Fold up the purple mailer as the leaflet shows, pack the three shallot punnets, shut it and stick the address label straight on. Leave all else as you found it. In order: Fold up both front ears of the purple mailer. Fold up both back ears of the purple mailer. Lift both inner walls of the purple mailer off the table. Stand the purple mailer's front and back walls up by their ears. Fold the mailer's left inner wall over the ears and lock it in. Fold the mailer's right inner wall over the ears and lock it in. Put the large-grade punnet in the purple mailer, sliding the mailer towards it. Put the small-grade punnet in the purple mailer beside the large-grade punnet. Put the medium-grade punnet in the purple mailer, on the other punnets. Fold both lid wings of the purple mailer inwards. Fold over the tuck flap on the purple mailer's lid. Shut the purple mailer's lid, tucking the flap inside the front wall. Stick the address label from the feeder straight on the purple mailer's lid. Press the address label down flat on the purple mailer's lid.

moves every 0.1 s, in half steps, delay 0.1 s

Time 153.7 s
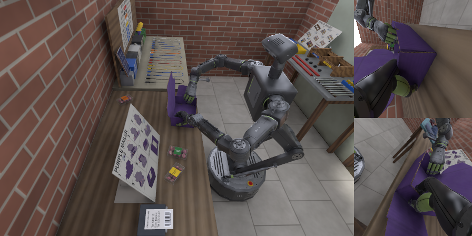C543 R532722532479598501493500400000t515541624i521553625m503553626r488543619l473549609e593675608 L508723473435575511487503401008t513465623i521440624m504444625r488441622l472442609e579676385

R498508501
R496512500
Lr500501500
hold
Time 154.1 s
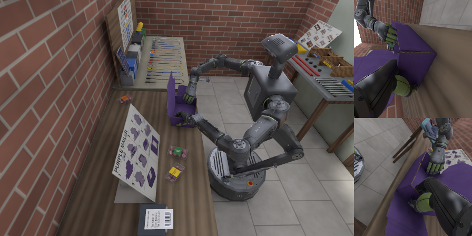C543 R531723532479598501493500400000t515541624i521553625m503553626r488543619l473549609e593675607 L508723473435575512487504401008t513465624i521440624m504444625r488443622l472442609e579676385

R497510502
hold
Rt499528486r501498499 Lr500501500
Lt503490497i500501499l500501500
Lt504483494i500505498m500503498r500502499
Lt504479492i500507498m501505498r500503499
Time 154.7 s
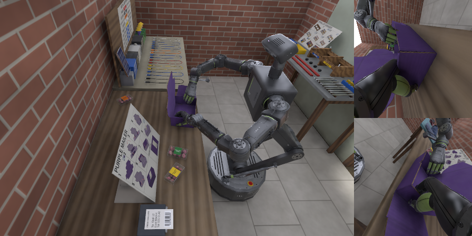C543 R531723532479598501493500400000t515541624i521553625m503553626r488544619l473549609e593675607 L508723473435575512487503401007t513465624i521441624m504444625r488444622l472443609e579676385

hold
Lt504479492l501501500
hold
hold
L502532499499504506500t503486496i500503499m500503499r500502499
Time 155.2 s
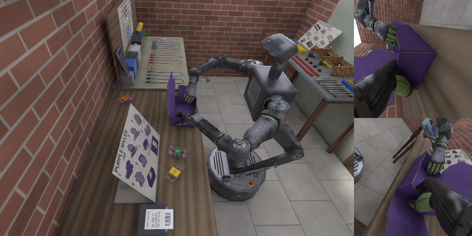C543 R531723532479598501493500400000t515541624i521553625m503553626r488544619l473549609e593675607 L508723473435575511487503401005t513464624i521444623m505444625r487444621l473443609e579676385

L501526502499506506500t501497499i500501500m500501500r500501500
L502516503t500502500i500498500m500498500r500498500l500498500
L502508503t500503500i500496500m500496500r500496500l500495500e502496496
R498508501 L502500506500502507500t500506500i500492501m500490500r500490500l499491500
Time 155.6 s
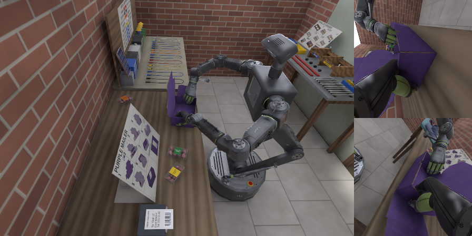C543 R531723532479598501493500400000t515541624i521553625m503553626r488544619l473549609e593675607 L509723473435575512485502401010t513468624i521442623m505443625r487443621l473442609e578675385

L503494508t501511500i500488502m500487501r500486500l500487500
L502496506t502511500r500490500l500489500
Lt502506500r500494500l500492500
Lt501501500i500498500
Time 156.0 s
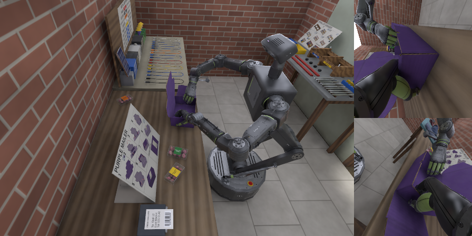C543 R531723532479598501493500400000t515541624i521553625m503553626r488544620l473549609e593675607 L509722474433573512484502401034t515479624i521430625m505430626r487429621l472427609e578674385

Li500499500
Rt499521491i499486494m502489494 Lt500494500m499506499r500505500l500505500
Rt499507497i500495498m501496498r500499500 L501502497l500505500
Rt500499500i500501500m500501500r500501500l500501500 L501502497502502499500m500506500r500505500l500505500
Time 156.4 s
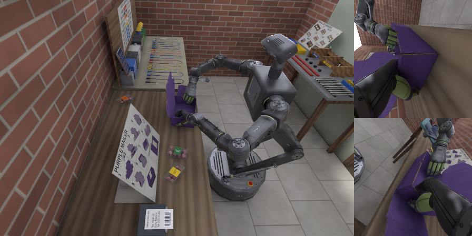C543 R531723532479598501493500400000t515541624i520554625m504553626r488544620l473549609e593675607 L509722474433573512484502401028t515474624i521429625m504434625r487433621l472431609e578674385

R498506501502500503500t500497500i500503500m499503500r499504500l500504500 L500502496t500496500m501500500r500504500l500505500
R495504503502502506500t500496500i500505500m499505500r500505500l500505500 L500504496m500499500
R486496504505504516500t500489500i500511500m500513500r499516502l499515501 L500504496t500497500
R477488505507504526500t500491500i500508500m500509499r500513501l499512500 L501504494t501495499i500504499m500504499r500501500
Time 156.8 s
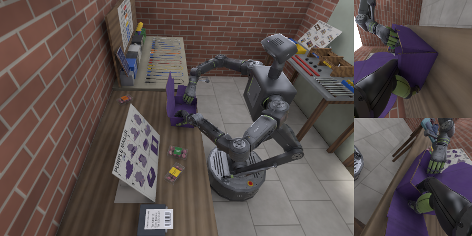C543 R529723532473596504491502400009t515535624i521560625m503560626r487551620l472557609e593675608 L508722473433573513483503401025t515471624i521429625m504433625r487436621l472435609e579674384

R476488503507504533500m501505499l500508500 L501504494t502482494i499511497m500508497
R479494501509506537500m501500500r500507501l500504500e511494510 L500504496t503471488i499517495m501511496
R487502499509506537500 Lt504470487i499516495m500510496
R493506500508504538500l500502500 L502502499i500514496m500511496r500502500l500501500
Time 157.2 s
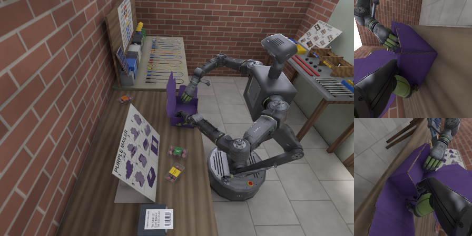C543 R523721533447584512486506401020t515529624i521565625m504565625r487564622l472566609e595674610 L508722472434574513484502401013t514464622i520435624m504437624r487437621l472435609e579674384

R497510499508504538500 Lt504479491i500512497m500510497l500502500
R496510498508504535500 Lt503487496i500507499m501508498
R496512498509504532500 Lt503489496i500506499m501507498
R496512498507504529500 Lt502491497i500504499m500506498
